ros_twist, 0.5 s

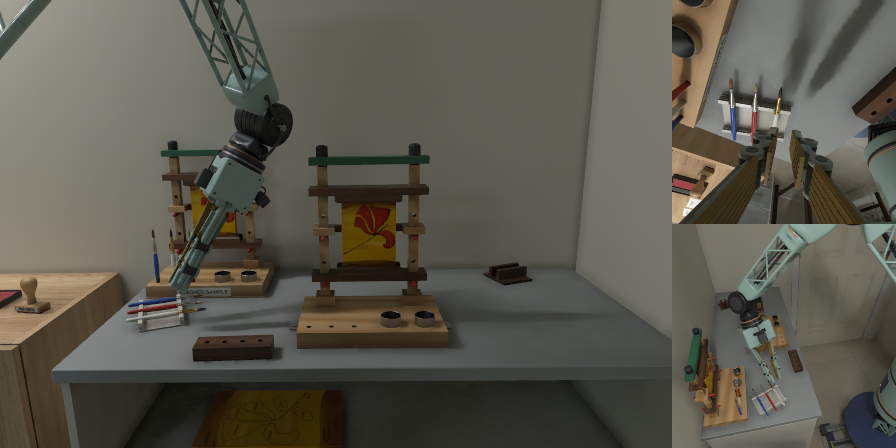R 593 379 97, -49 20 -85, -42 -91 3, 20. Base. Camera 133 -440 402, 72 65 -23, 67 -74 -2

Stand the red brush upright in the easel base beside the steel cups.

twist: {linear: {x: -0.022, y: 0.120, z: -0.029}, angular: {x: 0.17, y: 0.32, z: -0.08}}
gripper: {position: 0.020}
cmd_vel: {linear: {x: 0.000, y: 0.000}, angular: {z: 0.000}}
